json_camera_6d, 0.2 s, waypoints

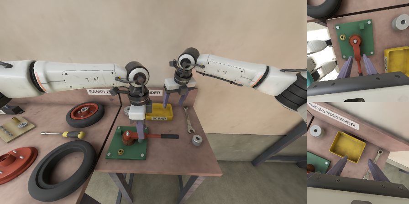R 106 12 558, -7 62 78, 97 -15 20, 82. L -49 128 447, 0 80 60, 3 -60 80, 42. Base. Camera 454, 0 -80 -60
{"right": {"position": [0.106, 0.012, 0.558], "rotation": [-0.243, -0.767, 0.594, 0.968, -0.149, 0.203], "gripper": 0.082}, "left": {"position": [-0.049, 0.128, 0.447], "rotation": [-1.000, -0.020, 0.022, 0.030, -0.598, 0.801], "gripper": 0.042}, "base": [0.000, 0.000, 0.000]}

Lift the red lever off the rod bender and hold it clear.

{"right": {"position": [0.106, 0.011, 0.558], "rotation": [-0.244, -0.761, 0.601, 0.968, -0.151, 0.201], "gripper": 0.082}, "left": {"position": [-0.049, 0.129, 0.449], "rotation": [-1.000, -0.020, 0.020, 0.028, -0.600, 0.799], "gripper": 0.042}, "base": [0.000, 0.000, 0.000]}
